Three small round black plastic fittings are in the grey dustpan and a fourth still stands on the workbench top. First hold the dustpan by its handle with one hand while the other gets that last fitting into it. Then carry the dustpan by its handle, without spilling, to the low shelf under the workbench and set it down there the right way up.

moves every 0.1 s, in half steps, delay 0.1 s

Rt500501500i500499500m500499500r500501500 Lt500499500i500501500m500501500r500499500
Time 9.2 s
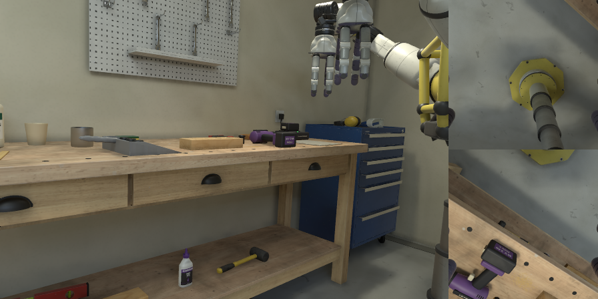C506 R607468639500600500476500403202t529383735i529616735m471616735r471384735e687390724 L604462543500600500524500597202t529617735i529383735m471383735r471617734e581399429

R495494502501496502500t500512500i500488500m500488500r500512500 L492502501504500500500t500488500i500512500m500512500r500488500
R486486504501490502500 L478506505511500500500
R472472506502478505500t500510500i500489500m500489500r500511500 L451512509521500497500t500489500i500511500m500511500r500489500
R458460510503466507500t500506499i500490499m500490499r500510499 L424520517531500497500t500494500i500511500m500511500r500489500
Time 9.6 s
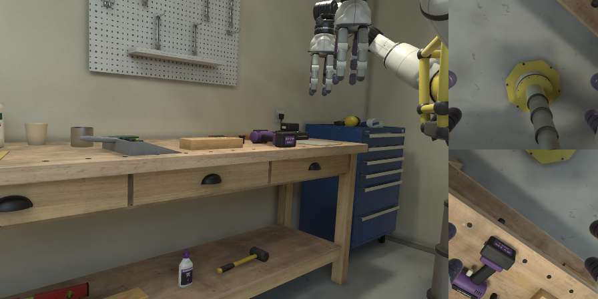C506 R605466639499600500481500402184t529395735i529605735m471605735r471395735e687390724 L602462544500600505524495597185t529606735i529395735m471395735r471605735e581401427

R449454512504456509500t500505500i500489500m500489500r500511500 L405526519540498497500t500495500i500511500m500511500r500489500e502586411
R446456516505454511500t500506500i500489500m500489500r500511500 L400528521546498499500t500495500i500511500m500511500r500489500e511592403
R448462517507454510500t500507500i500489500m500489500r500511500 L401526523547498503500t500493500i500511500m500511500r500489500e518594404
R449466519508452512500t500508500i500489500m500489500r500511500 L396528523549496506500t500492500i500511500m500511500r500489500e524596408
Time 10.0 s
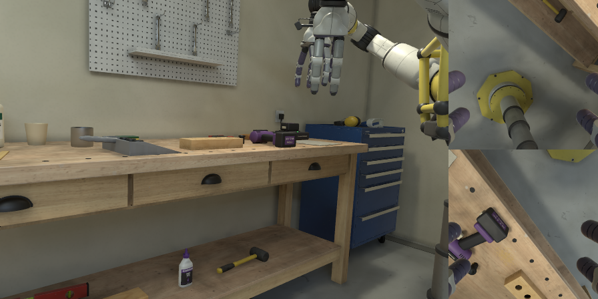C506 R593456643491600501519503402162t529403735i529591735m471591735r471409735e683391723 L580468551503594535524465591163t529597735i529409735m471409735r471591735e581422408

R450474516509454511500t500508500i500489500m500489500r500511500 L398528522548494509500t500492500i500511500m500511500r500489500e529590414
R451476518509454511500t500509500i500489500m500489500r500511500 L396528523549494511500t500492500i500511500m500511500r500489500e533588419
R454480519509454511500t500509500i500488500m500488500r500511500 L398528522548494513500t500491500i500511500m500511500r500488500e535584427
R454486521511454510500t500509500i500489500m500489500r500511500 L398530522548492513500t500491500i500511500m500511500r500488500e535580436
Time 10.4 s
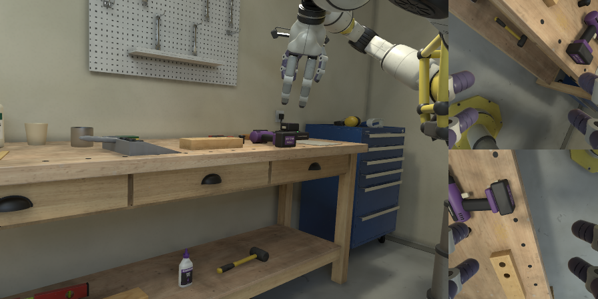C506 R582450647484599502552510415137t529414735i529577735m471577735r471423735e680394723 L558473557497578563524440576138t529586735i529423735m471423735r471578735e586439394

R456492520511456510500t500509500i500488500m500488500r500512500 L401530523546490514500t500491500i500511500m500511500r500488500e533574443
R456496520511454510500t500509500i500488500m500488500r500512500 L398530522547490516500t500491500i500512500m500512500r500488500e532568450
R459500521510454508500t500510500i500488500m500488500r500512500 L398530522547488521500t500490500i500512500m500512500r500488500
R460502523510454508500t500510500i500488500m500488500r500512500 L398530522547486521500t500490500i500512500m500512500r500488500
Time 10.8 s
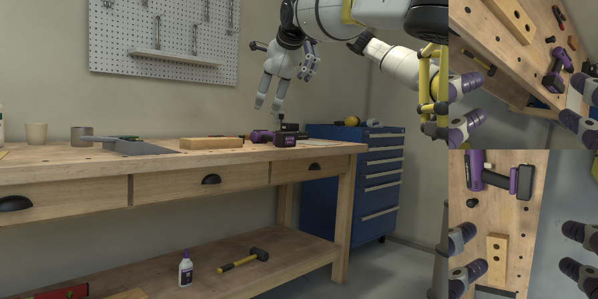C506 R573449651478598502577519439111t529426735i529563735m471563735r471437735e678397723 L536478563487555582528422556113t529575735i529437735m471436735r471563735e590453386

R460506523511454510500t500510500i500488500m500488500r500512500 L400530521545486521500t500490500i500512500m500512500r500488500
R460510523511454510500t500511500i500488500m500488500r500512500 L399530519543484522500t500489500i500512500m500512500r500488500
R462514524513456509500t500512500i500488500m500488500r500512500 L400528521539482524500t500488500i500512500m500512500r500488500e494550507
R464516523513454509500t500512500i500488500m500488500r500512500 L398528522538478527500t500488500i500513500m500513500r500488500
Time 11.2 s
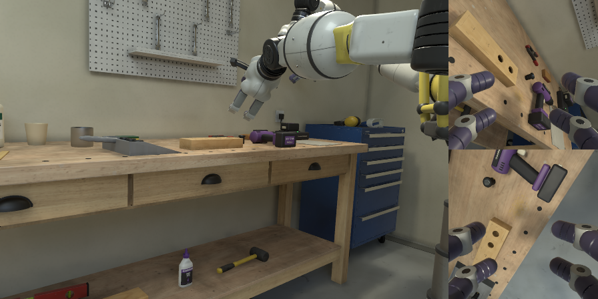C506 R564451656472596501592527471083t529440735i529549735m471549735r471451735e676403725 L515483569473527593536414536085t529561735i529451735m471451735r471549735e590465386

R469516519510460508500t500512500i500489500m500489500r500511500 L408524515533478525500t500488500i500513500m500513500r500488500
R476516515507470506500t500512500i500494500m500494500r500506500e502512510 L435518512525484517500t500488500i500506500m500506500r500494500e479496522
R483512512507476506500t500512500i500496500m500496500r500504500e504508509 L442512502520484515500t500487500i500506500m500506500r500495500
R485510511507478506500t500502500 L441508500517484514500t500487500r500497500
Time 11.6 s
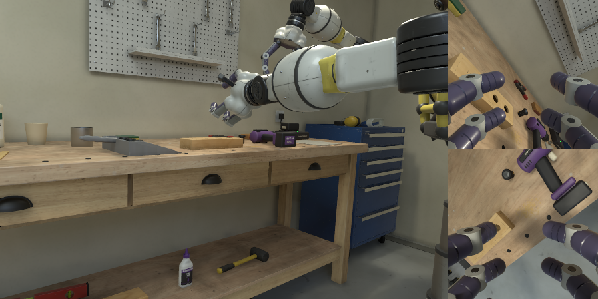C506 R559454659470595500595530496060t529453735i529539735m471539735r471461735e675406727 L501485573462507592544414524061t529547735i529461735m471461735r471539735e586469390

R481516515507476506500t500505498i500490497m500490497r500511497 L434512499513480514500t500497499i500507499m500507499r500494499
R477522517509470505500t500505500i500499500m500499500r500501500 L434508506510476513500t500492497i500515496m500515496r500484496
R476524520510466507500t500508499i500492498m500492498r500508498 L429500504510470513500t500497500i500499500m500499500r500499500
R472526521510460508500t500512497i500486496m500486496r500514496 L419494500506464513500i500496501m500496501r500504501
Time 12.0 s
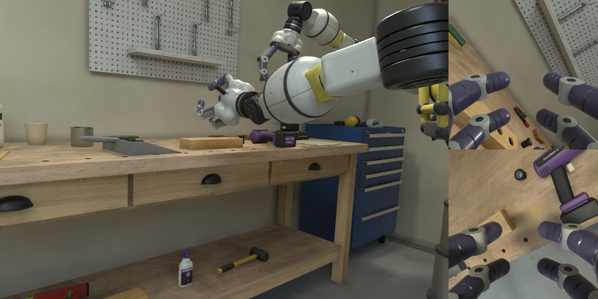C506 R554458662466594499592533521047t529461734i529534734m471534734r471466734e675411729 L486486573448492585550416523038t529536733i529472733m471472733r471527733e579465399

R469532523512456508500t500501501i500504501m500504501r500496501 L407490494501456513500
R470536525512454508500e500518511 L400486493495456509500e458454567
R470538525513454509500t500495502e505534520 L397484492492458506500r500501500e460452571
R470538527514454511500 L395480491491460504500i500499500e464454571
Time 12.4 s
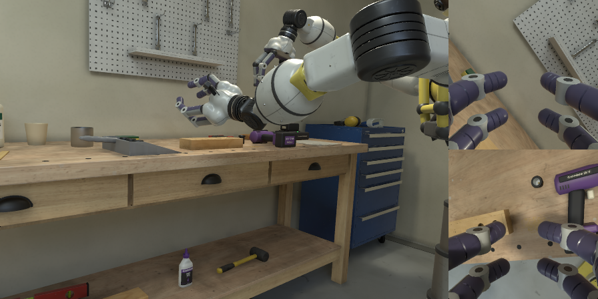C506 R547464667463593495578533554048t529463735i529536734m471536734r471464734e674417732 L464483571427487567549421537045t529536735i529465735m471465735r471536735e572459411

R470546527513454509500e504548524 L396484492490464502500e469458576
R472548526513454509500e505538522 L398484493489466500500
R471542524511454510500e508534523 L396474492488468499500
R475552527513454509500 L395484491485468496500
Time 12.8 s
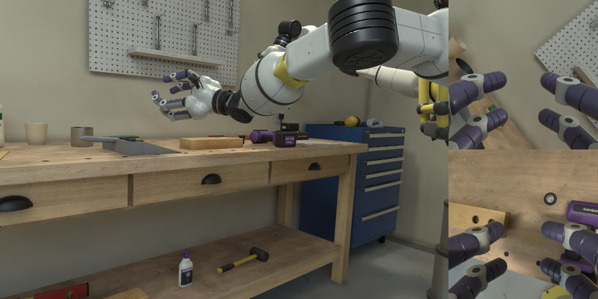C506 R542472672461592492556531577049t529462734i529537735m471537735r471463735e674423735 L444480568416489553542425551046t529536735i529464735m471465735r471536734e567454422

R472556530514454511500 L392488490485468496500
R475556527514456511500 L399498485481468493500
R477554526512456512500 L401506479476468491500
R475556527512456512500 L407522474473468488500
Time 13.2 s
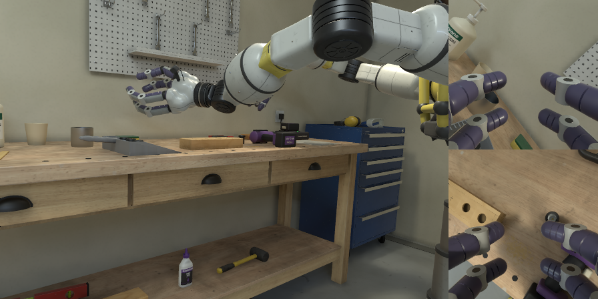C506 R535485678459590486519523595049t529462734i529538735m471537735r471462735e674434739 L419479563406497533526433569046t529536735i529464735m471465735r471536734e561446443

R473562528514454511500 L412538470469468485500
R475562527514456511500 L423550465468470482500
R477560526512456512500 L432554463469472479500e494486588
R478564530512456512500 L442564458467474475500e494506579
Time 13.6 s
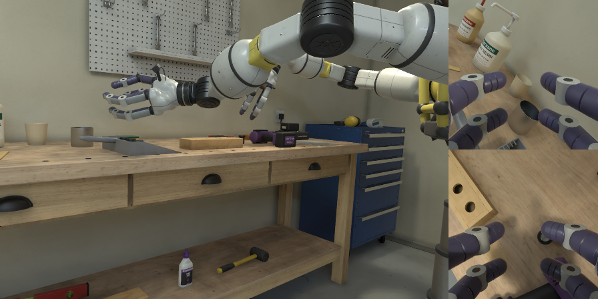C506 R530498683458589481484514598049t529462734i529538735m471538735r471462735e674444740 L401490555402512513505449586046t529536735i529464735m471465735r471536734e558442461

R478566530512456512500 L449576460466478474500
R478562525512462512500 L459574464471484474500
R483552521511468510500 L473562470476488476500
R489536514509476509500e502520504 L486542478484490483500
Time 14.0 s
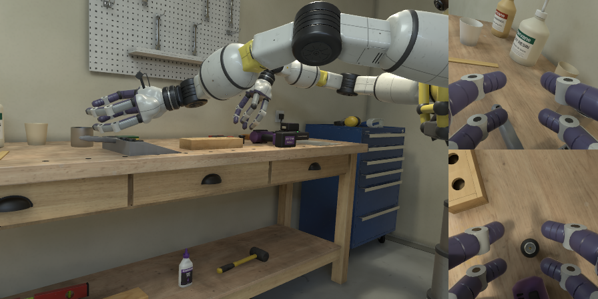C506 R526511688458588476455503589049t529462734i529538735m471538735r471462735e673453741 L392506545404529497488470594046t529536735i529464735m471465735r471536734e557446474

R493522508505486506500e503508503 L492528486490494487500
R497510503 L496514495
L502508499498498496500
hold
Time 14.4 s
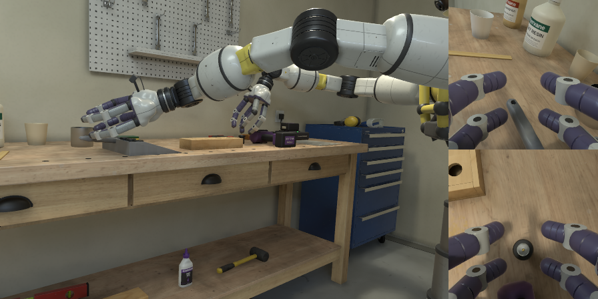C506 R524514690458587475449500586049t529462734i529538735m471538735r471462735e673454741 L390510543406534493484475595046t529536735i529464735m471465735r471536734e557447478

R502500499500500500500 L501498502
hold
hold
hold
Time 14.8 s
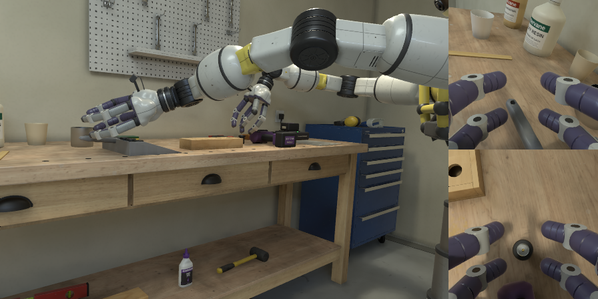C506 R524514690458587475449500586049t529462734i529538735m471538735r471462735e673454741 L390510544406534493484475595046t529536735i529464735m471465735r471536734e557447478

R500498500
hold
R498498501
R500498500
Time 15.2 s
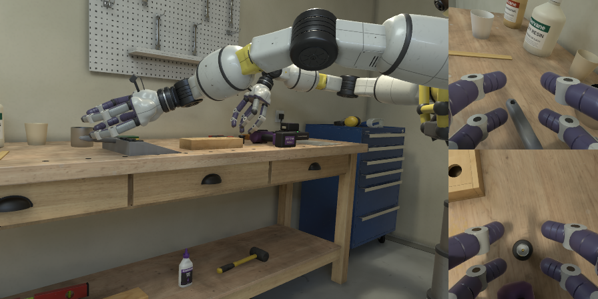C506 R524514690458587475449500586049t529462734i529538735m471538735r471462735e673454741 L390510544406534493484475595046t529536735i529464735m471465735r471536734e557447478

hold
hold
hold
L495510498496502502500
L488520499492504501500
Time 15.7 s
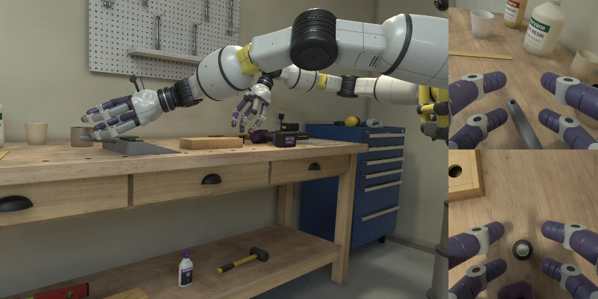C506 R524513690458587475449500586049t529462734i529538735m471538735r471462735e673454741 L390510544406534493484475595046t529536735i529464735m471465735r471536734e557447478

L482532499490506502500
L479532498489508505500
L484526499489506505500
L491520500493504503500
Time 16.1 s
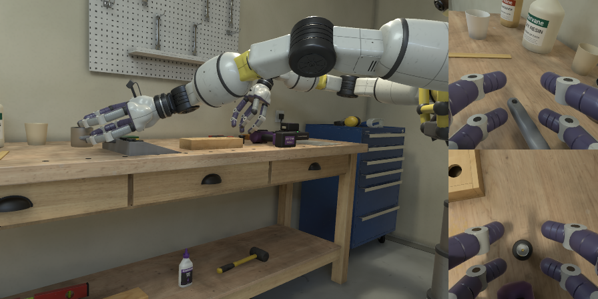C506 R524513690458587475449500586049t529462734i529538735m471538735r471462735e673454741 L387516543405532495489482598046t529536735i529464735m471465735r471536734e557454482

L500510496
L510504484502498499500
L522500470507494497500
L533502461513490494500
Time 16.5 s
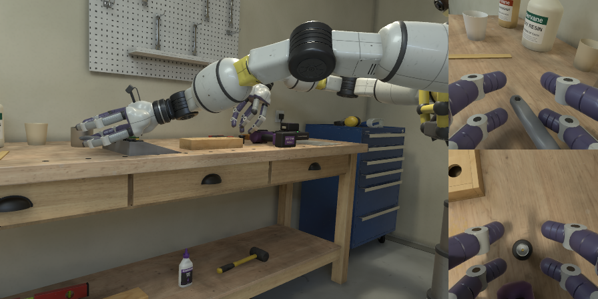C506 R524513690458587475449500586049t529462734i529538735m471538735r471462735e673454741 L387518542405531494489484598046t529536735i529464735m471465735r471536734e557454481

L540502453516488493500
L547504453520486491500
L549504454519482489500e507468444
L552506455519482489500e506468451
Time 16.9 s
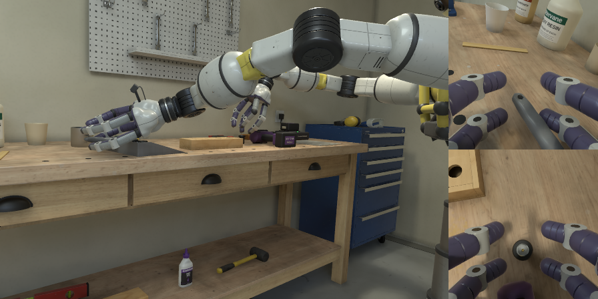C506 R524513690457587475449500586049t529462734i529538735m471538735r471462735e673454741 L397519532407536490479472594046t529536735i529464735m471465735r471536735e557447465

L553506458520482491500e506476451
L553506458520480491500r500499500
L556506464519480489500
L558504469517480490500
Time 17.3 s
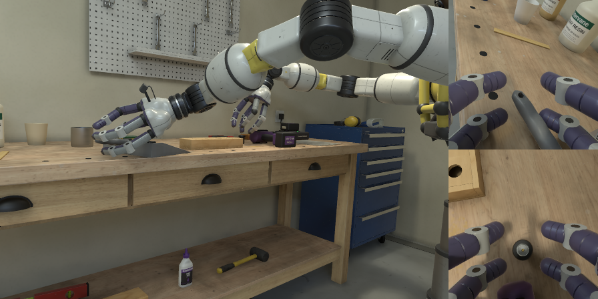C506 R524513690457587475449500586049t529462734i529538735m471538735r471462735e673454741 L408520522411543484466460585046t529536735i529464735m471465735r471536735e559443454

L563504469518480492500r500499500
L562506472518480492500
L565506473518478492500
L563506478518478492500e507486477
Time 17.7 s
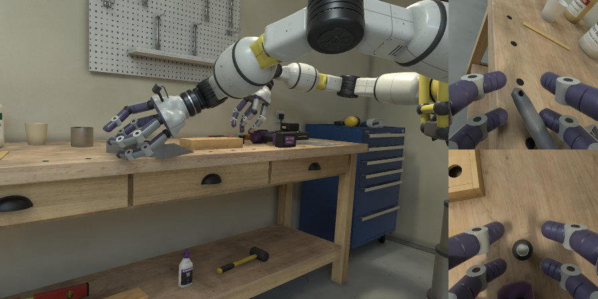C506 R525513690457587475449500586049t529462734i529538735m471538735r471462735e673454741 L422521516416550479453451573046t529536735i529464735m471465735r471536735e561441444

L565504484518478492500
L566504485516478493500
L561504490515480493500
L552506494513480494500
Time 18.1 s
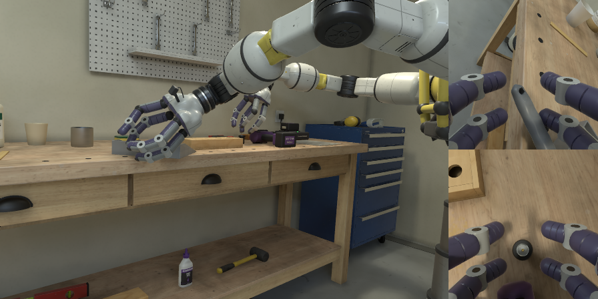C506 R525513690457587475449500586049t529462734i529538735m471538735r471462735e673454741 L436522512421556475442444558046t529536735i529464735m471465735r471536735e563439438

L536504497508486494500
L524504500505490496500
Lr500499499
L503500501501498497500
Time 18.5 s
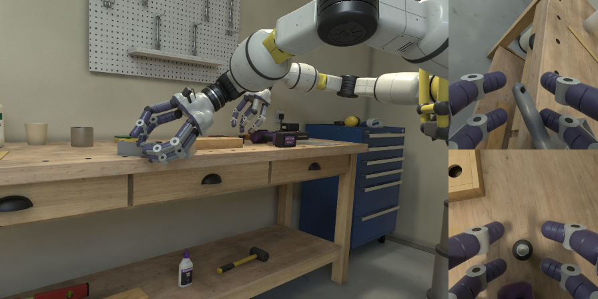C506 R525513690458587475449500586049t529462734i529538735m471538735r471462735e673454741 L443523511424559472436441549046t529536735i529464735m471465735r471536735e563439437

hold
hold
L503500501502500505500
L503502501508498512500
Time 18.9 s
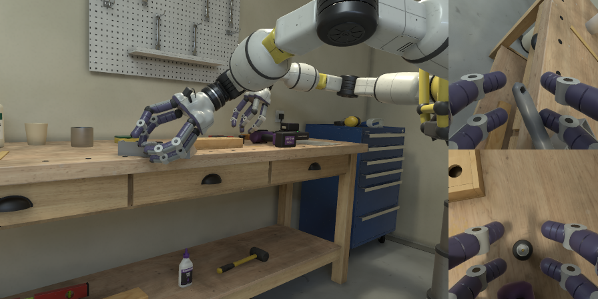C506 R524513690458587475449500586049t529462734i529538735m471538735r471462735e673454741 L443523511425560472435441549046t529536735i529464735m471465735r471535734e563440437

L505504502517498523500
L508504503523500531500r500500501
L510504502527502536500
R499500498 L511502504533504538500e514540448
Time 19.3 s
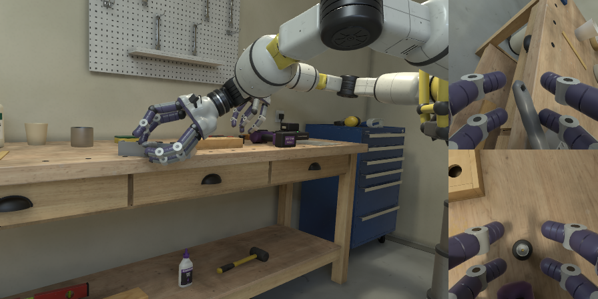C506 R524513690458587475449500586049t529462734i529538735m471538735r471462735e673454741 L444523512416549478446426540046t529536735i529464735m471465735r471536735e565445429

R497506499 L511504504534506537500e515542447
R497510497 L511504506534508535500
R491520495 L517506508529512531500
R488528492 L522506514521514528500
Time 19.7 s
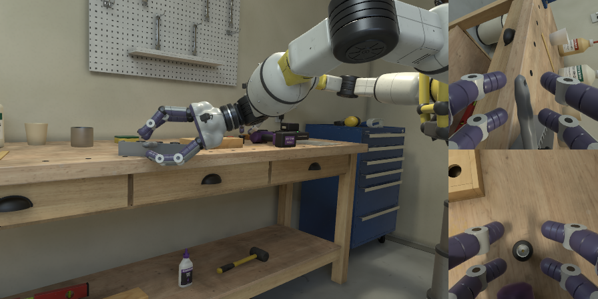C506 R524515689458587475449500586049t529462734i529538735m471538735r471462735e673455741 L446523514405531491468407520046t529536735i529464735m471465735r471535735e568454420

R487534491 L521504517519512527500
R485534491 L515506519516512526500
R488532492 L497508512510508517500
R490528492 L480508505
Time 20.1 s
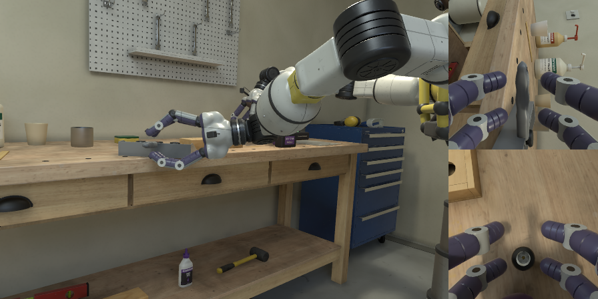C506 R521521688458587475449500586049t529462734i529538735m471538735r471462735e670457739 L449522518401516500484402510046t529536735i529464735m471465735r471535735e569461416

R491518495 L477502502
R495512498 L486504502
L493502499
hold
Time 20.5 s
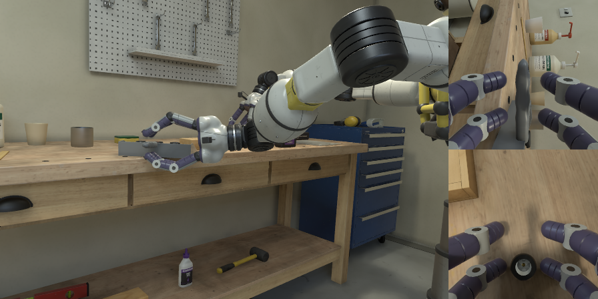C506 R519525686458587475449500586049t529462734i529538735m471538735r471462735e669460738 L445524519401513502488401509046t529536735i529464735m471465735r471535735e568463418

hold
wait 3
R500502500
hold
hold
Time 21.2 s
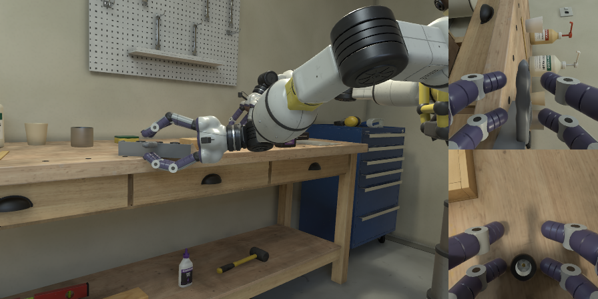C506 R519525686458587475449500586049t529462734i529538735m471538735r471462735e669460738 L445523518401513502488401509046t529536735i529464735m471465735r471535735e568463418

hold
Rt500505500i500494500m500494500r500506500 Lt500495500i500505500m500505500r500494500
Rt500511500i500488500m500488500r500512500
Rt500511500i500488500m500488500r500512500 Lt500495500i500505500m500505500r500494500
Rt500501500i500498500m500498500r500502500 Lt500495500i500505500m500505500r500494500
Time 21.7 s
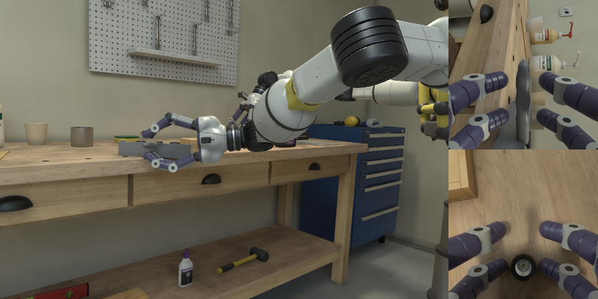C506 R519526686458587475449500586035t529470734i529530735m471530735r471470735e669460738 L445524518401513502488401509038t529531735i529468735m471469735r471530735e568463418

Rt500506498i500491497m500491497r500509497 Lt500495500i500505500m500505500r500494500
Rt500504500i500497500m500497500r500503500 Lt500495500i500505500m500505500r500494500
Rt500508498i500489497m500489497r500511497 Lt500495500i500505500m500505500r500494500
Rt500512496i500481493m500480493r500520493 Lt500495500i500505500m500505500r500494500
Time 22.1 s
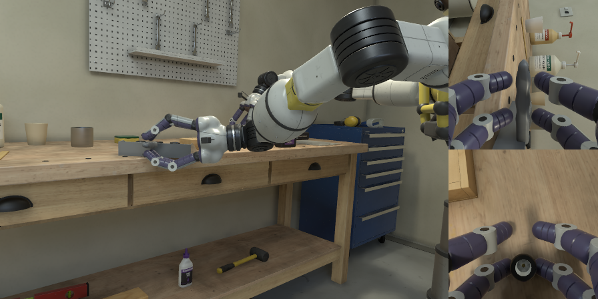C506 R519526686458587475449500586022t529475733i529523733m471525734r471475734e669460738 L445524518401513502488401509028t529526735i529473735m471473735r471525735e568463418

Rt500515493i500475489m500472488r500528488 Lt500495500i500505500m500505500r500494500
Rt500509496i500485494m500477491r500523491 Lt500495500i500505500m500501500r500499499
Rt500501500i500498500m500482493r500518493 Lt500496498i500507497m500507497r500492496
Rt500491505i500516507m500500501r500500501 Lt500488494i500518492m500519492r500480491
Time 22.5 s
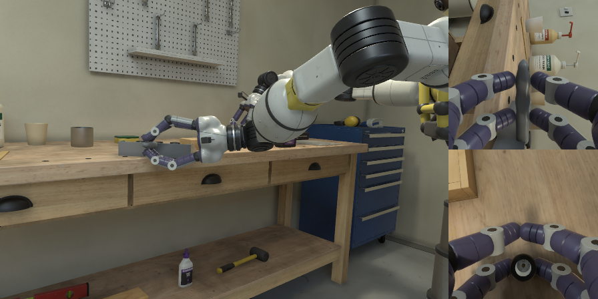C506 R519526686458587475449500586000t529486729i529507727m471523734r471477734e669460738 L445523518401513502488401509019t529521735i529477735m471477735r471522736e568463418

Lt500480490i500529486m500530486r500469486
Rm500500501 Lt500479491i500531486m500532486r500467485
hold
Rm500498500r500502500 Lt500480491
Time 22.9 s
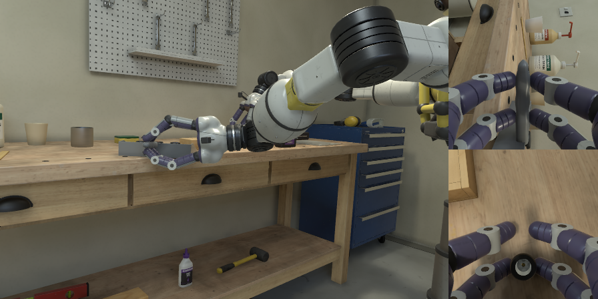C506 R519525686458587475449500586018t529478734i529521734m471525735r471475735e669460738 L445523518401512502488401509016t529520734i529478734m471478734r471520734e568463418

Rr500503500
Rm500497499
hold
Rm500496499r500503499
R500496500r500504498 L500494500
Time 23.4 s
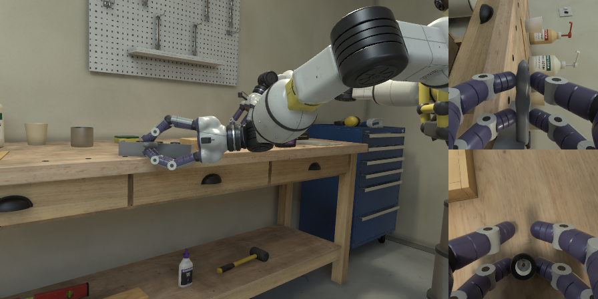C506 R519525686458587475449500586020t529477734i529523734m471525735r471475736e669460738 L445523518401512502488401509016t529520734i529478734m471478734r471520734e568463418

R502486499 L500486500502500499500e501488497
R501470497500498500500m500496499 L501472502e500484496
R500456496 L502458505504500500500e505480491
R498444486500496500500m500495498 L506444513506502499500e505478491
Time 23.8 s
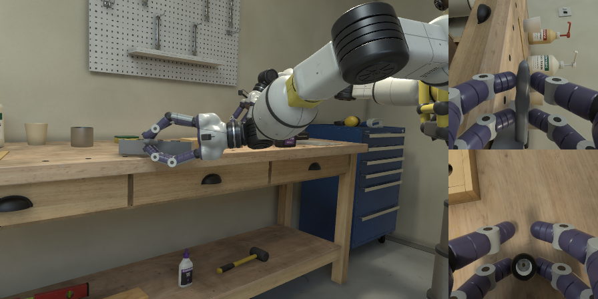C506 R520520686458587474448500585020t529477734i529523734m471525735r471476735e669457738 L446519519401512502488401508016t529520734i529479734m471477734r471519734e569460417

R494436476500494500500r500505498 L511434524509504500500e505474491
R488438464500490500500m500494498 L522442543508508499500e503476497
R480444452501486502500 L528452562509512500500e499484503
R478460442500486500500 L532474571506516499500e496488511
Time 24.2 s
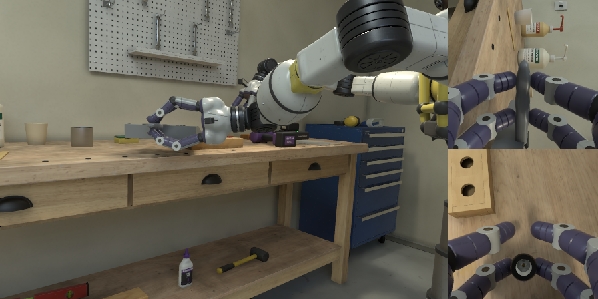C506 R518508679459587471442500582020t529477734i529523734m471524735r471476735e664452734 L450508528401513508487401505016t529520734i529479734m471477734r471519734e569455416

R474462437499486503500m500494498 L534482575503516503500
R475474435498484501500 L537494576503518501500
R469476433497482503500r500506499 L536496580503518501500r500470486
R470484430499482503500 L535496576504518500500
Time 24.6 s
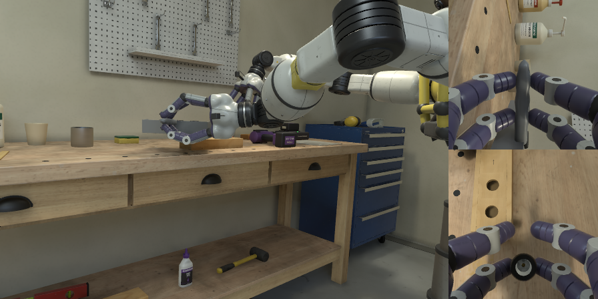C506 R512501665462586465433500574020t529477734i529523734m471524735r471476735e655450725 L457505544403512520489401506016t529520734i529479734m471477734r471519734e568454420

R470486430499484503500 L538498579504518500500e491500519
R468486429499484503500m500493498 L537496577504518498500e491492524
R469488431499484503500r500507497 L535498576502518499500
R470492430499484503500e459494444 L536500578502518499500
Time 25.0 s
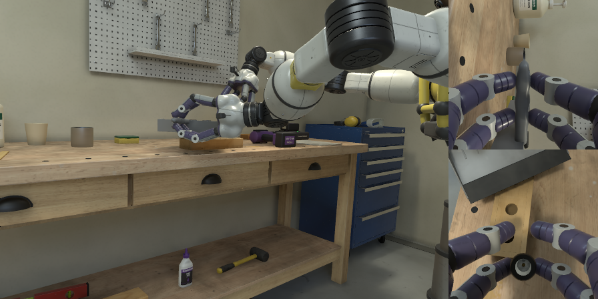C506 R506498652466585460425501566020t529477734i529523734m471524735r471476735e648450717 L464505559405512530489401507016t529520734i529479734m471477734r471519734e566454424

R469490431498484505500 L535500576504518498500
R471488432498484505500m500493497 L536498574504518498500
R474490433499484503500m500492497 L535500572504518498500
R476490443499486503500 L528500562503516501500
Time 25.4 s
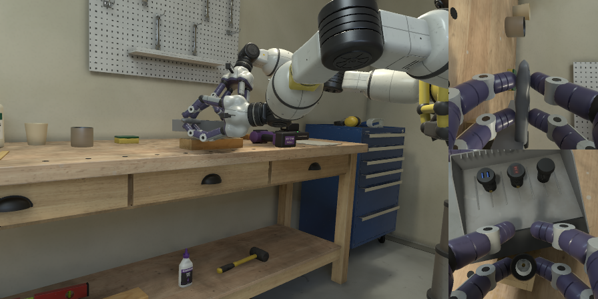C506 R500496635471584454416501554020t529477734i529523734m471524735r471476735e637449700 L473505578410513543490401509016t529520734i529479734m471477734r471519734e563454432

R482492455499490503500r500508497 L521500547503512501500e494500520
R490494474499494503500 L517498532504508498500
R495496485501496502500 L512498521504506498500
R499498494
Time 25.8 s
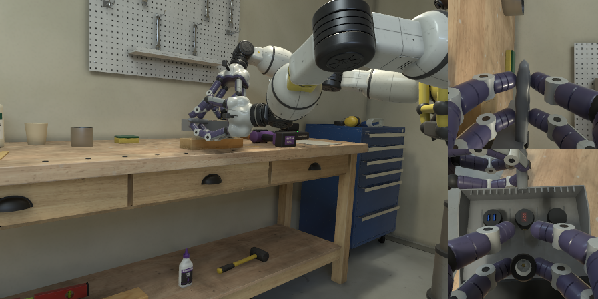C506 R497495628474583452412501548020t529477734i529523734m471524735r471476735e633448692 L476505586413512548491401509016t529520734i529479734m471477734r471519734e562454436

hold
hold
Rm500492497r500509497 L500498500m500533485r500471487
hold
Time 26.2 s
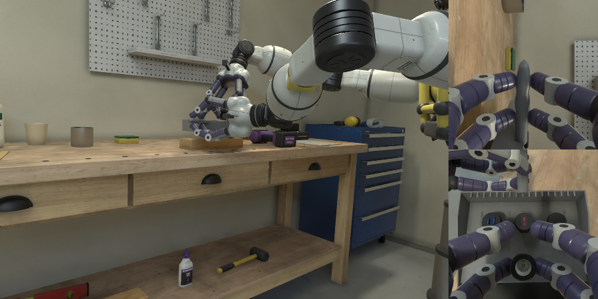C506 R497494628473584452412500548020t529477734i529523734m471524735r471476735e633448692 L476505586413512548492401509016t529520734i529479734m471477734r471519734e562454436

R499506498 L500498500504500498500
R497512497m500491497
R496520495
R496524495 L500500500503500497500
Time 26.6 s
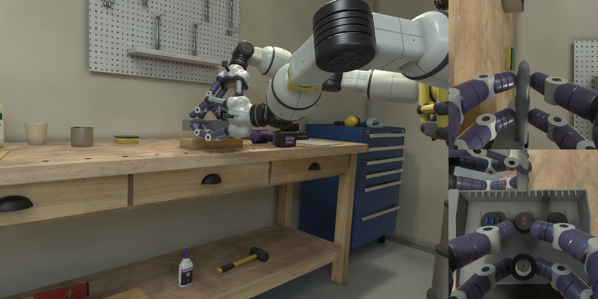C506 R497497627474584452412500548020t529477734i529523734m471524734r471476735e633450691 L476505586413512548491401509016t529520734i529479734m471478734r471519734e562454435

R496528495
R496528495r500510497
R498526495
R498522496
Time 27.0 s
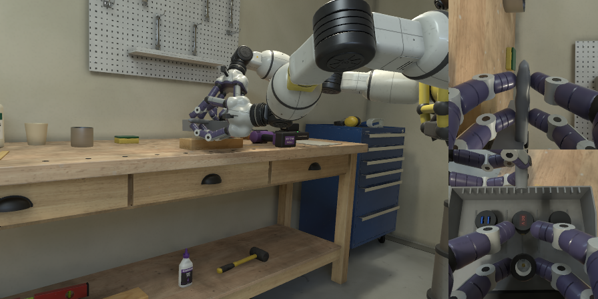C506 R496503626474584452412500548020t529477734i529523734m471524734r471476735e632453691 L476505586413513548490401509016t529520734i529479734m471478734r471519734e562454435

R500514500
R498508501
L500498500
R500502500
